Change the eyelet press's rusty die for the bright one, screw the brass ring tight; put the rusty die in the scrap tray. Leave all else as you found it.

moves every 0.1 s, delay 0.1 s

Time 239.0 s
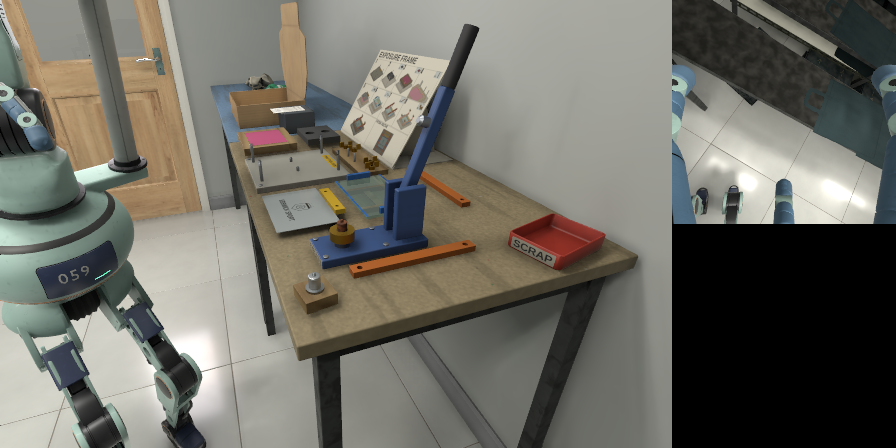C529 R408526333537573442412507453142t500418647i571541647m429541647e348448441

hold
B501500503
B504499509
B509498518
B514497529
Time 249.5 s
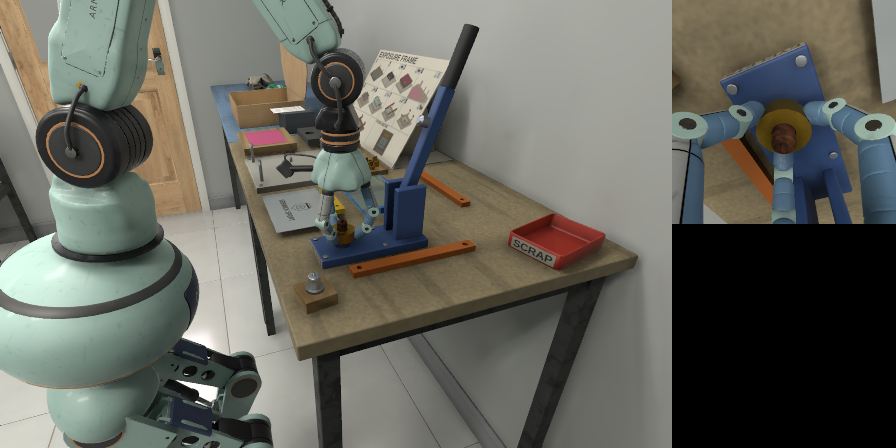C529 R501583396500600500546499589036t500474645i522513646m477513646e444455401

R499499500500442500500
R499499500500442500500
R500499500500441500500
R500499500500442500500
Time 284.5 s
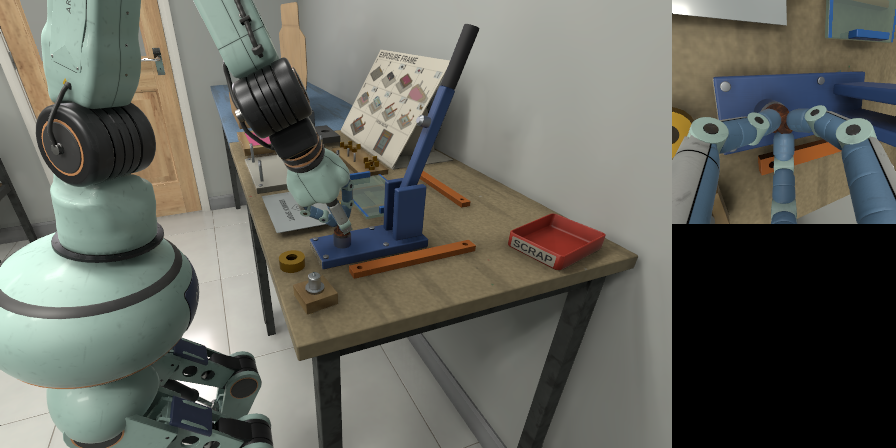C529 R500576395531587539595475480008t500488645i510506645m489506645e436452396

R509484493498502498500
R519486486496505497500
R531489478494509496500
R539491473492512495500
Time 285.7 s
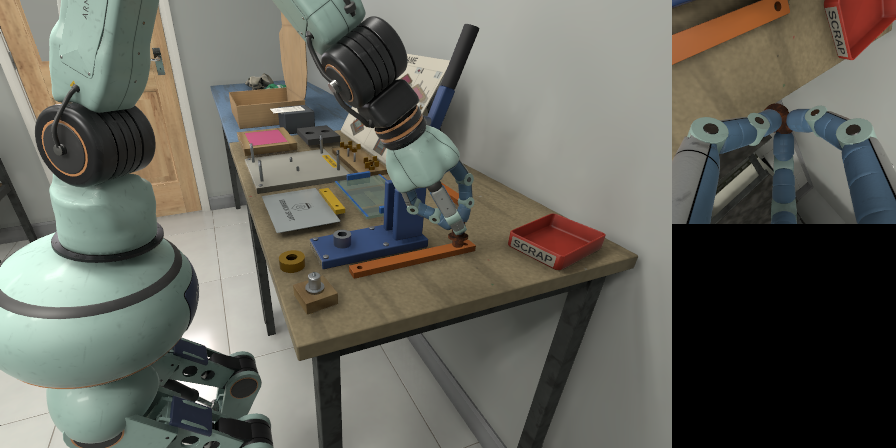C529 R544566371554584504573456448008t500489645i510506645m489506645e449457393

R554503509499502503500
R552504516500499506500
R550506523502497509500
R547506528504496510500i469483474m532481471
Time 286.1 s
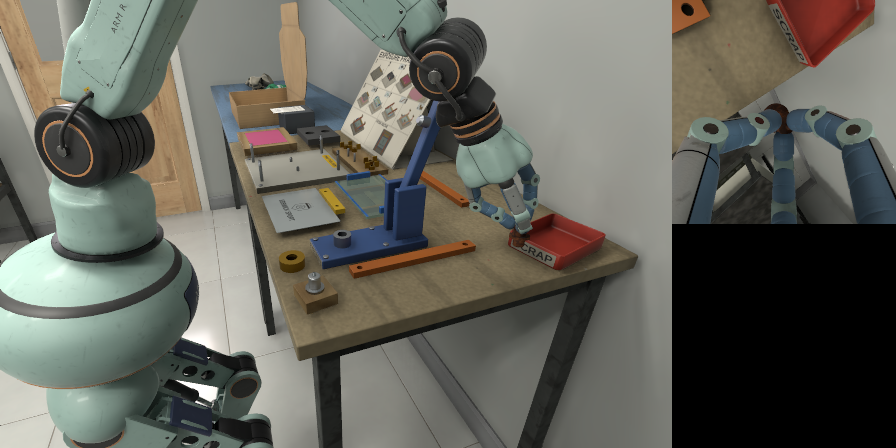C529 R569568376548588501574460446008t500489645i510506645m489506645e469470392

R545506531506494511500
R542506533507492511500
R535507530506491509500
R528508525505492507500
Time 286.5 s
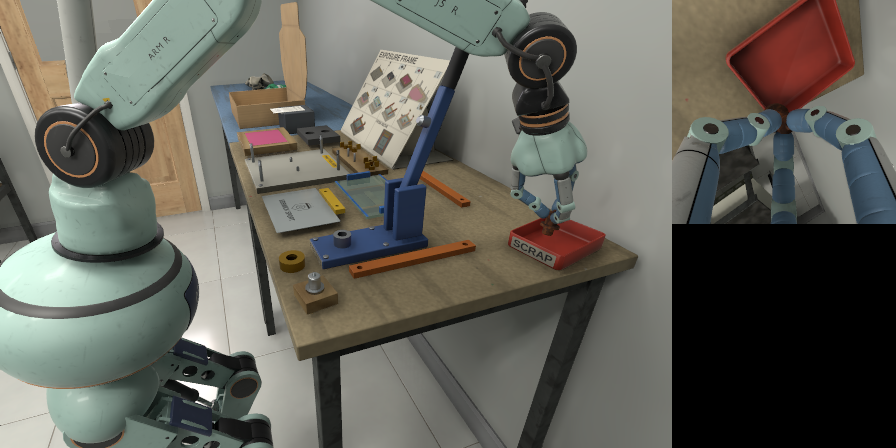C529 R587571390531594512585479451008t500489645i510506645m489506645e487491392

R516505515503495503500
hold
R500498500501500499500
hold
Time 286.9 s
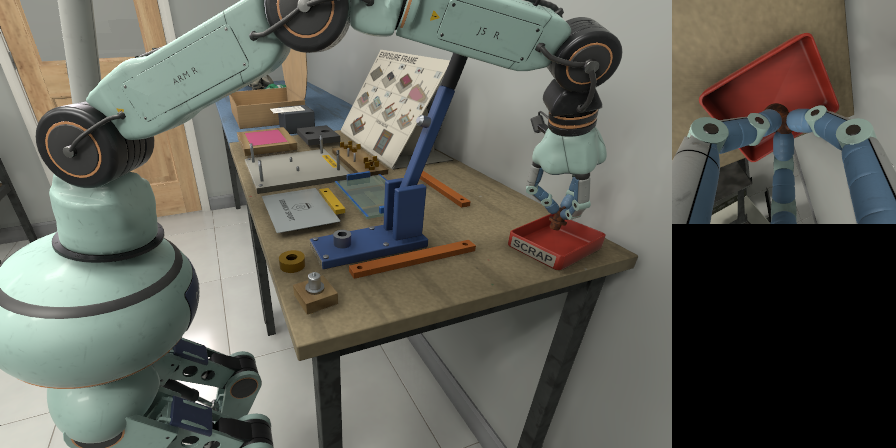C529 R593573395525595517588484456008t500489645i510506645m489506645e491499392

R500501499
R499507499
R498514499
R499518499
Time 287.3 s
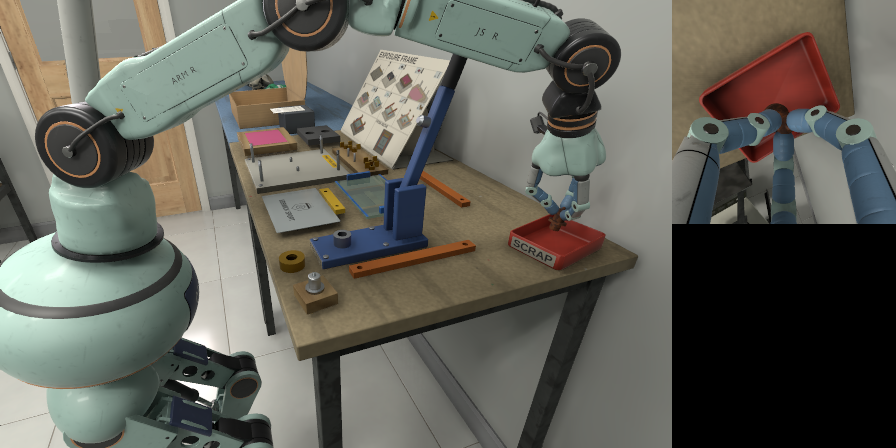C529 R592574395526595518588485456008t500489645i510506645m489506645e491499392

R499518500
R499514500
R499510500
hold
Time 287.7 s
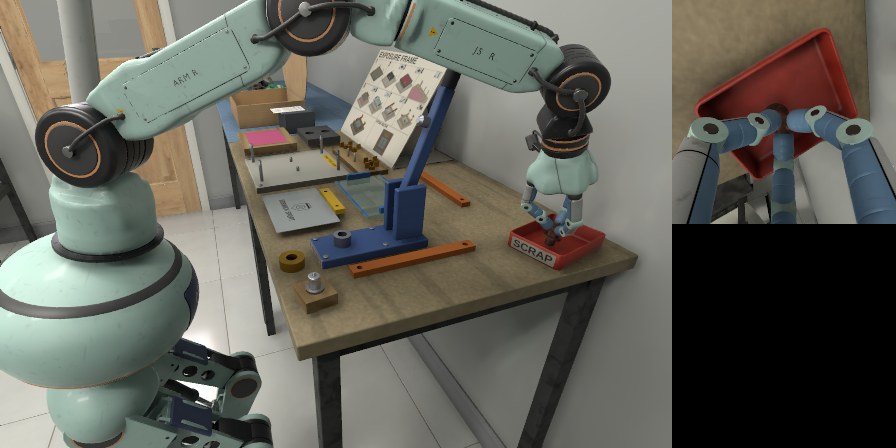C529 R592582395526595518588484455008t500489645i510506645m489506645e492501392

R500502500
hold
Ri469484474m533481470
R500500500
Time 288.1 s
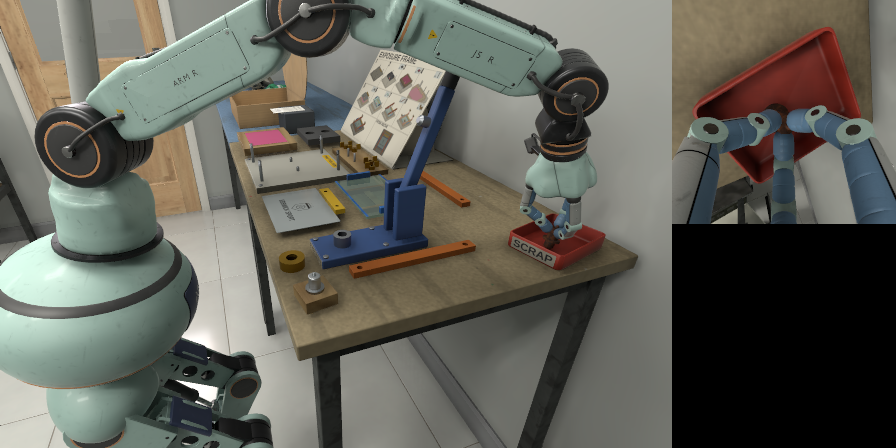C529 R592582395526595518588484455008t500489645i510506645m489506645e492501392

hold
hold
hold
R500501500500499500500t500521486i473486479m529483475
R500502500t500509495i488493493m514492492
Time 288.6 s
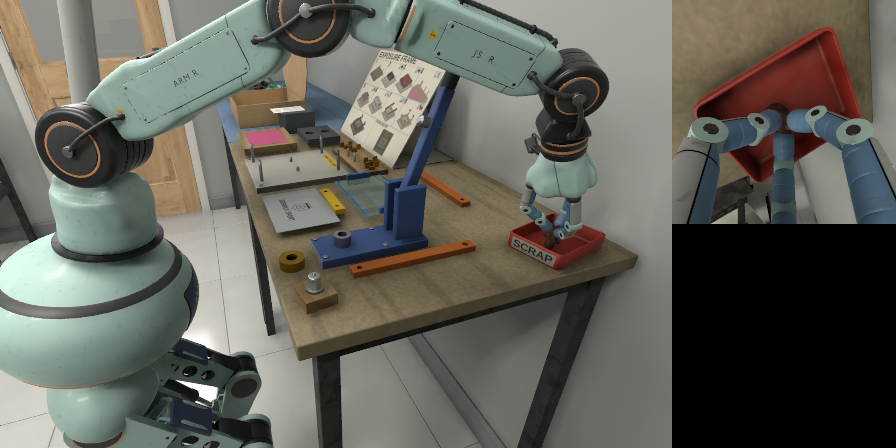C529 R592582395526595518588484456008t500489645i510506645m489506645e492501392

Rt500499500i501500500m499500500
R500499500t500497500i502501500m498501500
R500491500500501501500t500496500i503503500m496502500
R499483498499500499500t500486500i512507500m488507500
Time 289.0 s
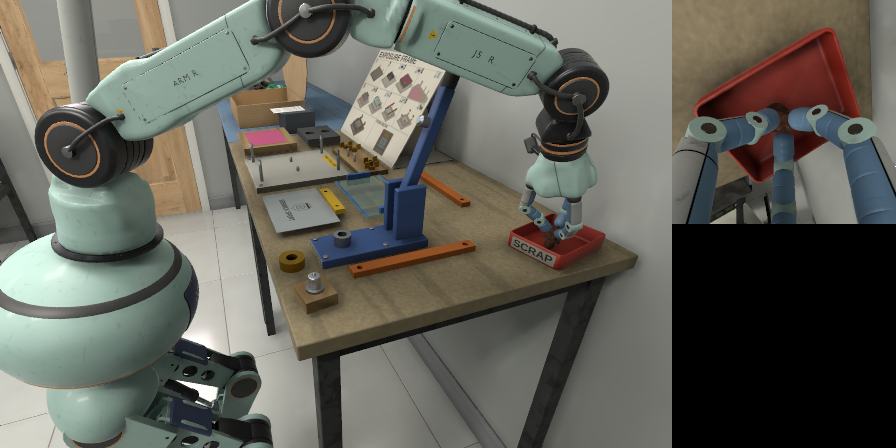C529 R592581395525595518589485456013t500486645i512507645m487507646e492501392

R489483489496497495500t500486501i513508501
R478487480493493490500i510506501
R467490472488487485500t500496501m496503501
R458494468483481483500t500499501
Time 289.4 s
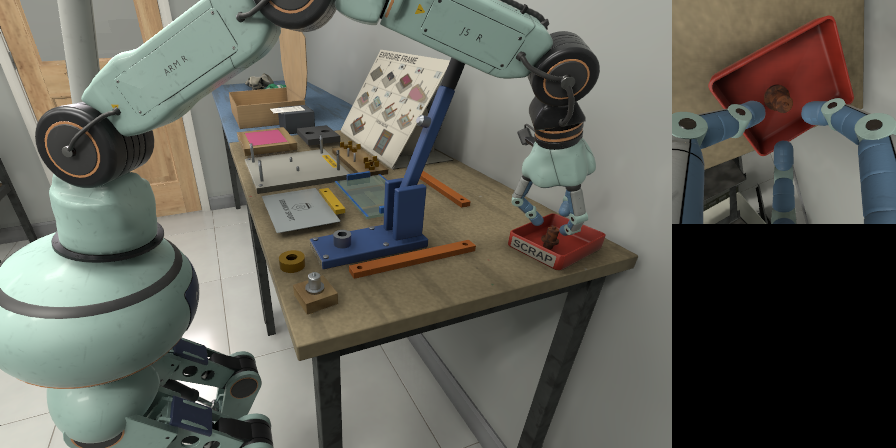C529 R588576390532594514589476461038t500473646i523513646m477513646e486490392

R454496469480478485500
R451497471477476488500
R449499475477475493500
R450500479478474498500
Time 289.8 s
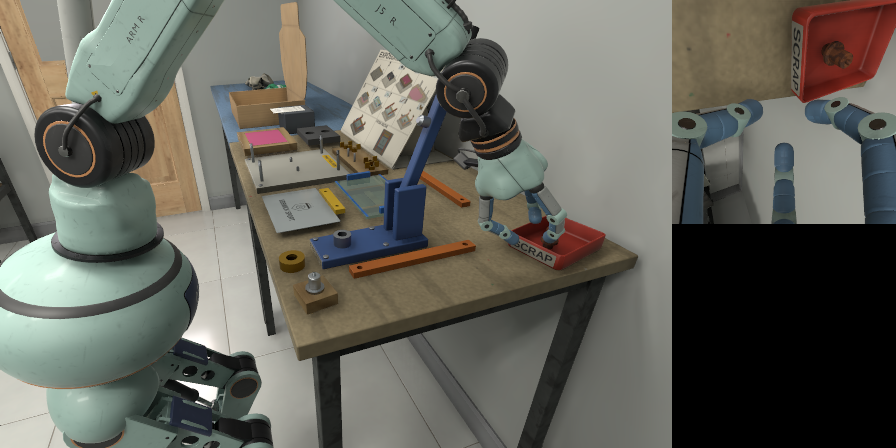C529 R570573376551586502586449501041t500472647i524514646m475515647e468470392

R448500482478473502500
R447499486480473506500
R445500490481473509500
R446500492484474510500
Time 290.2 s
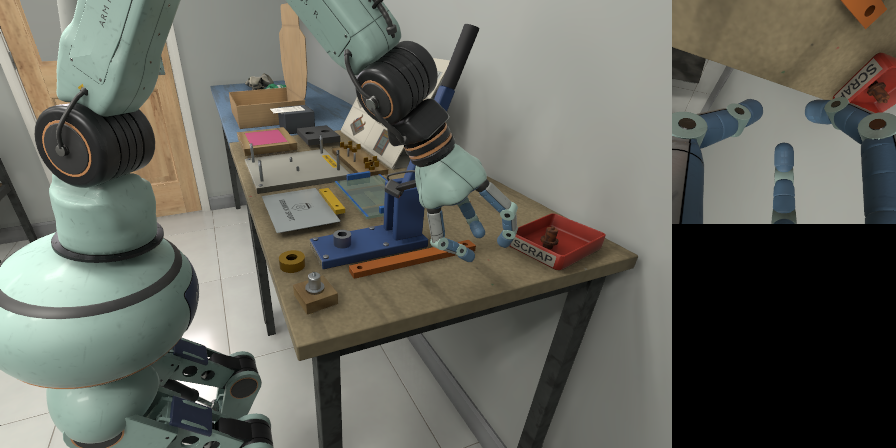C529 R547572368552585495576457548041t500472647i524514646m475515647e455460392

R446500494487475513500
R447500496490476517500
R447500497494479519500
R446500498497481520500
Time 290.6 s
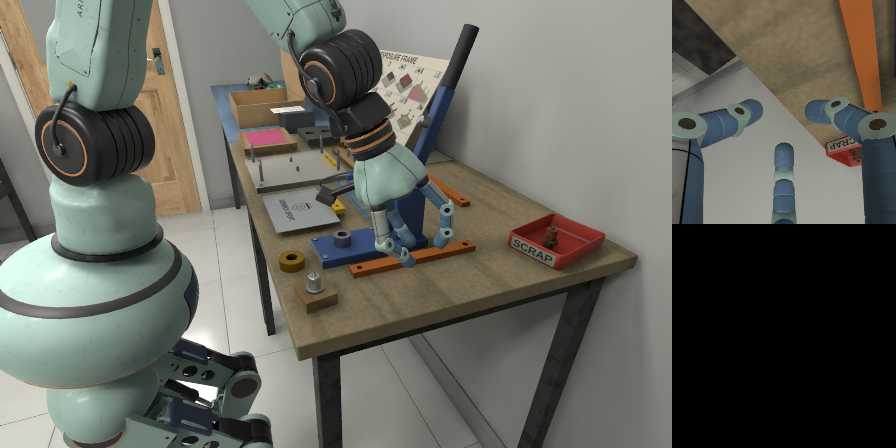C529 R521572365536593494555485582041t500472647i524514646m475515647e440453395

R447500498500484521500
R450500498501487521500
R457502498502490518500
R466503498502494514500
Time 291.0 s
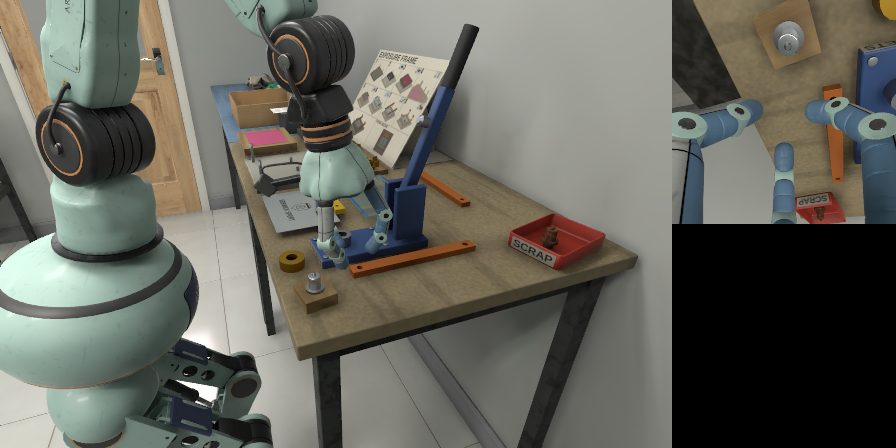C529 R501572364513599498539497592041t500472647i524514646m475515647e436452396

R481502498501497508500
R493501499501499504500
hold
R501500500500500501500
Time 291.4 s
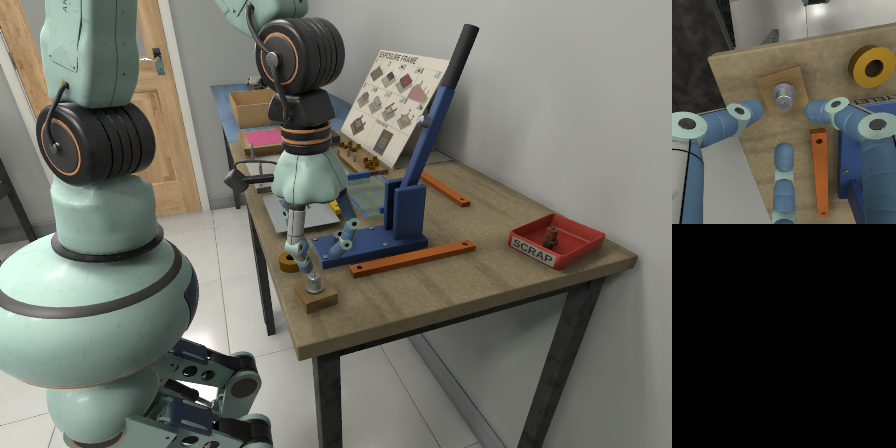C529 R491573363501600500534500594041t500472647i524514646m475515647e435452396

R501500500
R500501500t500501500m501499500
R499508500t500506498i494496498m508495497
R498515500t500502500i498499501m502498500
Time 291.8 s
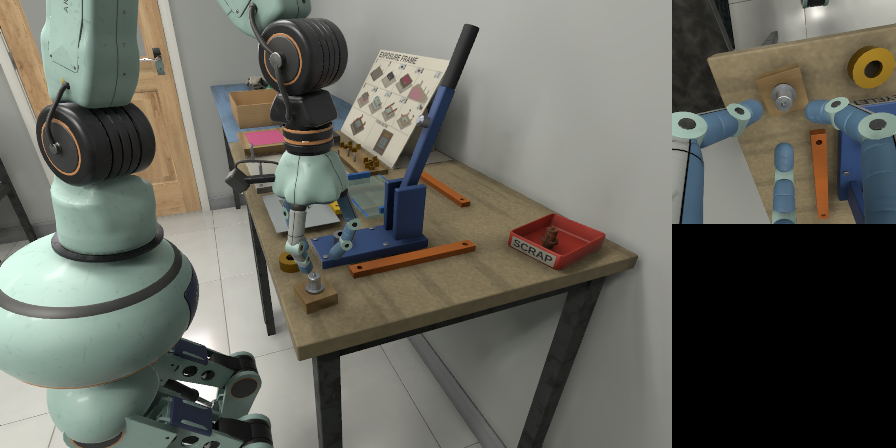C529 R491573363500600500534500594040t500472647i524514646m476514647e437452395

R499518500t500507497i492495497m509495496
R499518500t500499501i502501501m499501501
R500514500i502501501m498501501
R500510500
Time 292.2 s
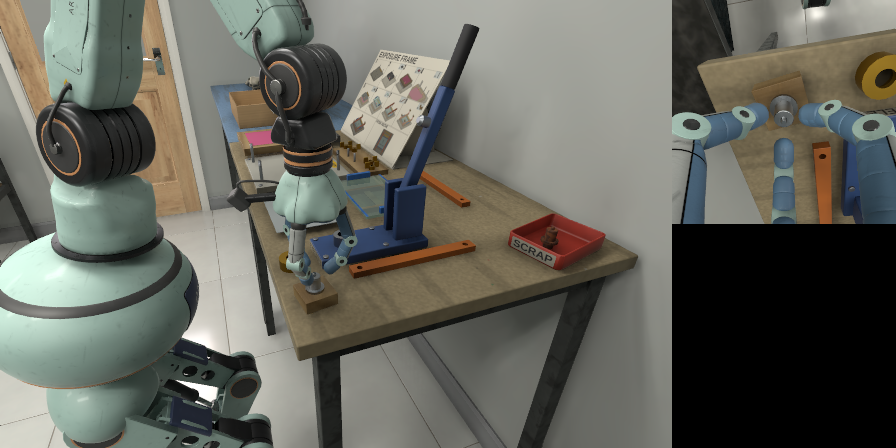C529 R490581363500600500534500594029t500477645i520512645m481511645e441454393

hold
hold
hold
Rt500505500i496497500m504498500
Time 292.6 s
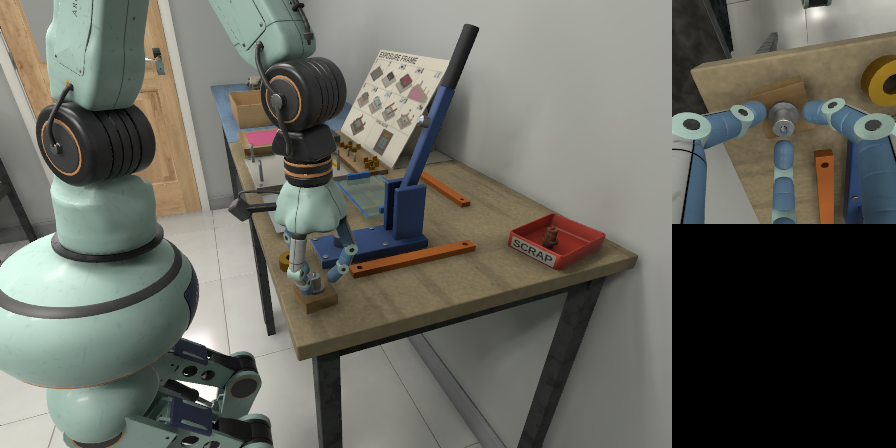C529 R490583363500600500534500594035t500475647i522513647m478512646e442454393

hold
Rt500505500i495497500m504498500
Rt500505500i495497500m504498500
Rt500505500i495497500m504498500
Rt500505500i495497500m504498500
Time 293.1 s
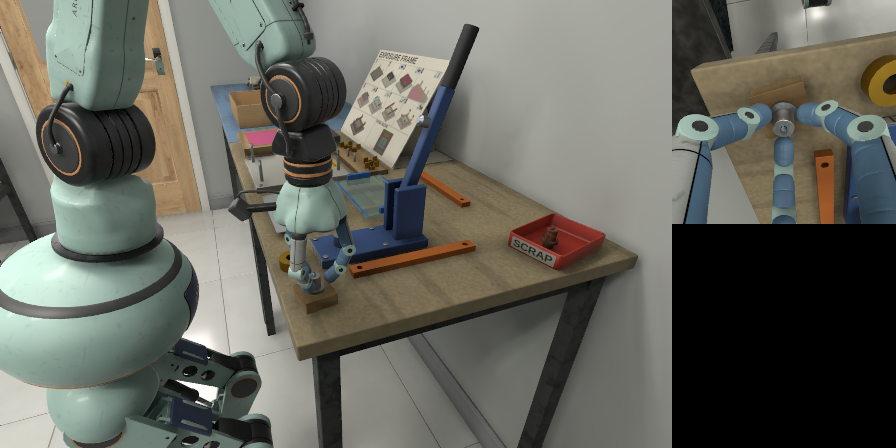C529 R490583363500600500534500594025t500480647i518510647m482510647e442454393

Rt500505500i495497500m504497500
Rt500505500i495497500m504497500
Rt500500499i499500500m504497500
Rt500506497i491495495m508496496
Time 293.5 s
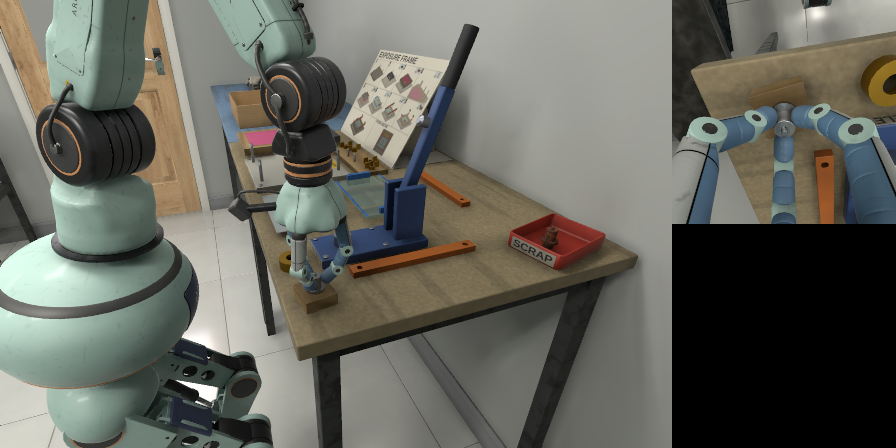C529 R490582363500600500534500594015t500485647i513508648m486508647e442454393

Rt500518490i478487485m521488486
Rt500527483i468481473m531483474
R500498500t500522487i473484480m525486481
R500494500t500520488
